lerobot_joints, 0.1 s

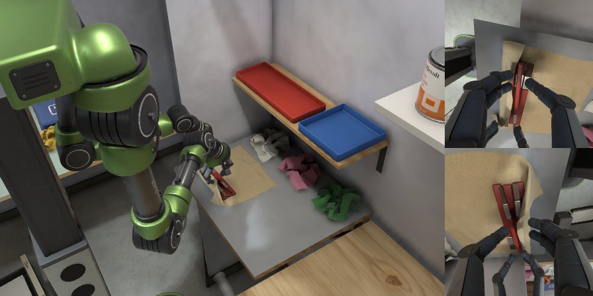R joints -45 -2 98 -22 -61 -126, 414 94 967, 0 22 -97, -100 -1 0, 32, tips 0 -25 145, 12 24 147, -12 24 147. L joints -5 -17 111 -7 -55 -169, 424 205 954, 0 0 -100, 100 7 0, 19, tips 0 19 145, 12 -18 147, -12 -17 147. Torso joints 816. Base. Camera -50 -884 1997, 35 68 -64, 86 -50 -7
{"right_j1.pos": -45.1, "right_j2.pos": -1.5, "right_j3.pos": 98.3, "right_j4.pos": -22.3, "right_j5.pos": -60.9, "right_j6.pos": -125.9, "right_grip.pos": 25, "right_thumb_x.pos": 0.0, "right_thumb_y.pos": -25.0, "right_thumb_z.pos": 145.5, "right_index_x.pos": 11.5, "right_index_y.pos": 23.5, "right_index_z.pos": 146.8, "right_middle_x.pos": -11.5, "right_middle_y.pos": 23.8, "right_middle_z.pos": 146.8, "left_j1.pos": -4.6, "left_j2.pos": -16.6, "left_j3.pos": 111.3, "left_j4.pos": -7.1, "left_j5.pos": -55.4, "left_j6.pos": -169.4, "left_grip.pos": 15, "left_thumb_x.pos": 0.0, "left_thumb_y.pos": 18.8, "left_thumb_z.pos": 145.3, "left_index_x.pos": 11.5, "left_index_y.pos": -17.7, "left_index_z.pos": 146.8, "left_middle_x.pos": -11.5, "left_middle_y.pos": -17.5, "left_middle_z.pos": 146.8, "t1.pos": 815.9, "forward.pos": 0.0, "left.pos": 0.0, "turn_left.pos": 0.0}

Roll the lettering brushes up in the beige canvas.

{"right_j1.pos": -45.5, "right_j2.pos": -1.8, "right_j3.pos": 98.3, "right_j4.pos": -22.1, "right_j5.pos": -60.3, "right_j6.pos": -125.1, "right_grip.pos": 25, "right_thumb_x.pos": 0.0, "right_thumb_y.pos": -24.9, "right_thumb_z.pos": 145.7, "right_index_x.pos": 11.5, "right_index_y.pos": 23.6, "right_index_z.pos": 147.0, "right_middle_x.pos": -11.5, "right_middle_y.pos": 24.0, "right_middle_z.pos": 147.0, "left_j1.pos": -4.7, "left_j2.pos": -16.7, "left_j3.pos": 111.4, "left_j4.pos": -7.1, "left_j5.pos": -55.4, "left_j6.pos": -169.3, "left_grip.pos": 15, "left_thumb_x.pos": 0.0, "left_thumb_y.pos": 18.9, "left_thumb_z.pos": 145.6, "left_index_x.pos": 11.5, "left_index_y.pos": -18.0, "left_index_z.pos": 146.9, "left_middle_x.pos": -11.5, "left_middle_y.pos": -17.8, "left_middle_z.pos": 147.0, "t1.pos": 815.9, "forward.pos": 0.1, "left.pos": -0.1, "turn_left.pos": 0.0}
